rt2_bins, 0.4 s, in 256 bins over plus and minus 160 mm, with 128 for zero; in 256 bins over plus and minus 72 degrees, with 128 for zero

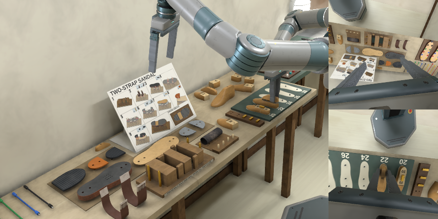R 378 -209 50, 0 0 -100, 33 94 0, 26. L 623 501 489, 20 0 -98, 0 100 0, 128. Base. Camera -21 1701 1001, 42 -78 -46, -89 -44 -8

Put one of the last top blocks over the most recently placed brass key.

0 128 128 121 128 128 128 210 128 128 128 128 128 128 0 128 128 128
